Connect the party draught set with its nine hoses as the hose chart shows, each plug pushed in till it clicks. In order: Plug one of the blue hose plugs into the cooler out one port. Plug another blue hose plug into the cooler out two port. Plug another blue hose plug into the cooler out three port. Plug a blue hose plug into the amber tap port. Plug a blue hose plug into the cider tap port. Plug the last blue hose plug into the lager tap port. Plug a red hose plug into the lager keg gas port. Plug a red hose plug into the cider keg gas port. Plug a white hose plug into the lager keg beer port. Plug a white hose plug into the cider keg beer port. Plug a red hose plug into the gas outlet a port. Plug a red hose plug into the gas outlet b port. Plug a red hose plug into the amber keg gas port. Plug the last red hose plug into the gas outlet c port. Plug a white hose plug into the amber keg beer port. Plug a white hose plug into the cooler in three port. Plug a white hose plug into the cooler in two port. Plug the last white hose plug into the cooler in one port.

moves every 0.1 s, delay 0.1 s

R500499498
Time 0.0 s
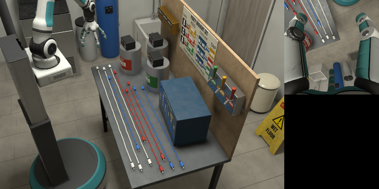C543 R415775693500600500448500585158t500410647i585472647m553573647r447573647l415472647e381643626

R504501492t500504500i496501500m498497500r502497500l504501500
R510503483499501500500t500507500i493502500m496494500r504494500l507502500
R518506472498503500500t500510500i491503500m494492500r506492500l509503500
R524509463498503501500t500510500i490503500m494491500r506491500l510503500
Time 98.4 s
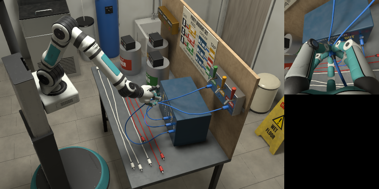C543 R523779546567562540448578465014t500487642i512496641m511511642r489511642l487496641e411673553

R536481458500512495500
R541482462500511495500
R547483470500509495500
R552485481500506494500
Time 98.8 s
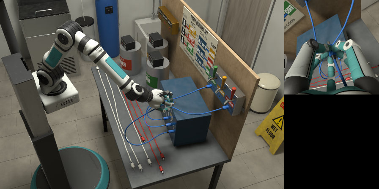C543 R541771528577558528448582475014t500487642i512496641m511511642r489511642l487496641e416677548

R556490493500504494500
R558493503501503494500
R557494509501502493500i473508476m476480476r523479475
R554495512501501493500
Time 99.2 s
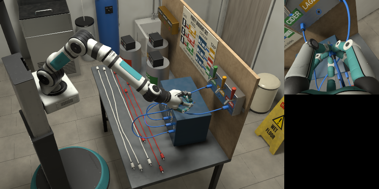C543 R566767525583551524453586479014t500487642i512496641m511511642r489511642l487496641e429687545

R546496512500500493500
R539497512500500494500
R530498511501500495500
R523499509500500496500
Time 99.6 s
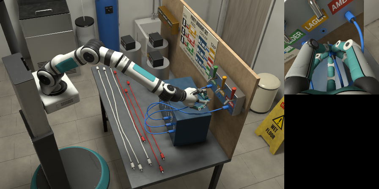C543 R586766529587544524460590480014t500487642i512496641m511511642r489512642l487496641e441700545

R512499506500500497500
R503498504
hold
Rt500517488m475480476r524479475l529509474
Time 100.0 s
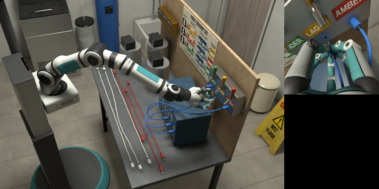C543 R591766530588541524463591480014t500487642i512496641m511511642r489512642l487496641e445705545

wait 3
R498498501
hold
hold
R498499501
hold
Rr525479474
hold
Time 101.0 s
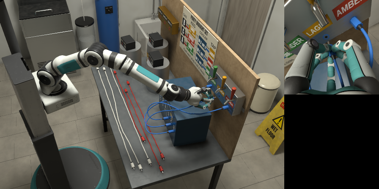C543 R591766531588541524463591480014t500487642i512496641m510511642r489512642l487496641e445705545

hold
R501497502500500502500
R504496504499500503500
R506496505499500503500
R505496504499500503500
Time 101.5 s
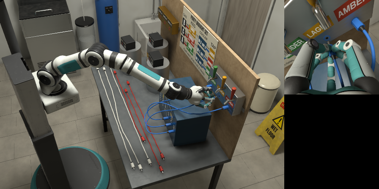C543 R592766532587544524460590480014t500487642i512496641m510511642r490512642l487496641e445705546

R505496503
R504498503
R505499503
R506498503
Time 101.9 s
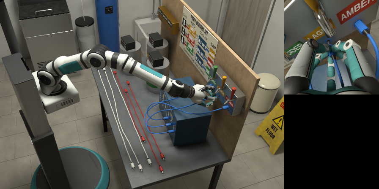C543 R595766533586546524458589479014t500487642i512496641m510511642r490512642l487496641e447708546

R507498503
R509499504t500516489m474481476r526479474l529509473
R512499505
R512500505
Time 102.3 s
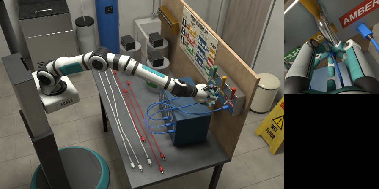C543 R598765534586546524458588479014t500487642i512496640m510512642r490512642l487496641e449712547

R511500504t500518486i474508478m480475475r520475475l527508477
R507500503
R503499502500501500500
R499499501
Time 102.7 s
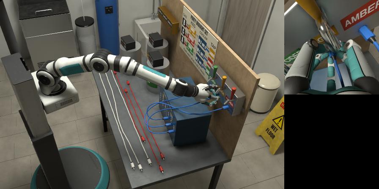C543 R600765534586546524458588479013t500488641i512497640m511512642r489512642l487497641e451715547

R497499500
R496498499
R496498500
R496498500
